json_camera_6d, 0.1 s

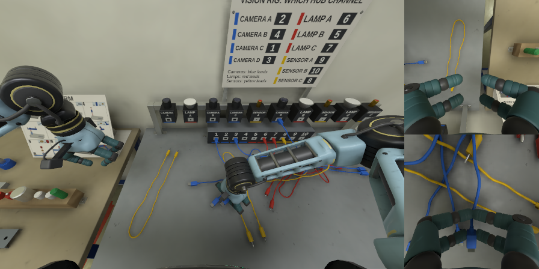R 113 244 524, 7 64 76, 61 58 -54, 0, tips 19 -4 109, 19 8 108, -19 12 107, -19 -13 107. L -287 77 392, 0 69 72, -100 0 0, 25, tips 19 21 109, 19 -21 109, -19 -21 109, -19 21 109. Base. Head 0 47. Camera 575, 0 -68 -73
{"right": {"position": [0.113, 0.244, 0.524], "rotation": [0.792, -0.501, 0.348, 0.606, 0.580, -0.544], "gripper": 0.000, "thumb": [0.019, -0.004, 0.109], "index": [0.019, 0.008, 0.108], "middle": [-0.019, 0.012, 0.107], "ring": [-0.019, -0.013, 0.107]}, "left": {"position": [-0.287, 0.077, 0.392], "rotation": [-0.003, 0.725, -0.689, -1.000, -0.002, 0.002], "gripper": 0.025, "thumb": [0.019, 0.021, 0.109], "index": [0.019, -0.021, 0.109], "middle": [-0.019, -0.021, 0.109], "ring": [-0.019, 0.021, 0.109]}, "base": [0.000, 0.000, 0.000], "head": [0.000, 0.815]}

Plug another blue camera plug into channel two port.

{"right": {"position": [0.113, 0.237, 0.525], "rotation": [0.833, -0.460, 0.309, 0.549, 0.609, -0.573], "gripper": 0.000, "thumb": [0.019, 0.008, 0.098], "index": [0.019, -0.010, 0.092], "middle": [-0.019, -0.004, 0.093], "ring": [-0.019, 0.004, 0.093]}, "left": {"position": [-0.287, 0.077, 0.392], "rotation": [-0.003, 0.725, -0.689, -1.000, -0.002, 0.002], "gripper": 0.026, "thumb": [0.019, 0.021, 0.109], "index": [0.019, -0.021, 0.109], "middle": [-0.019, -0.021, 0.109], "ring": [-0.019, 0.020, 0.109]}, "base": [0.000, 0.000, 0.000], "head": [0.000, 0.815]}
